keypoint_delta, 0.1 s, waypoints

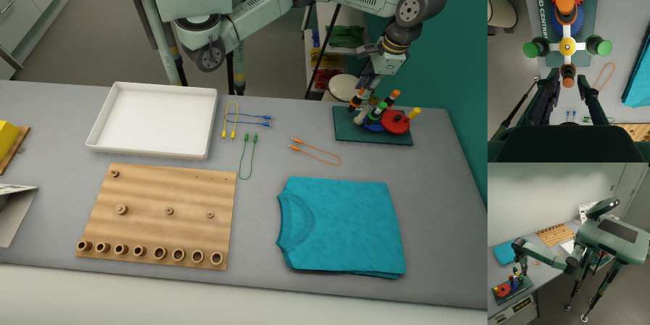R 382 531 517, 0 100 -1, -10 -1 -100, 31. Base. Camera 720, 0 90 44, 100 0 0

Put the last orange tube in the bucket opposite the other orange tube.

R484429484502499501502499501 B500499500
